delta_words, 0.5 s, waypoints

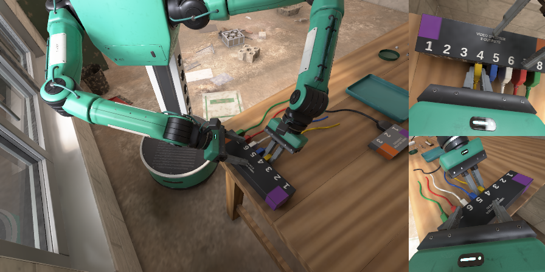R 68 543 362, 86 51 -2, -2 0 -100, 74. L 153 576 349, -41 87 -28, -56 0 83, 14. Camera 603, -7 78 62, 100 9 0

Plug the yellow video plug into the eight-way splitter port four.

R left 2 down 20 near 1 tipleft 3 L left 6 down 1 near 6 tipleft 1 close 14
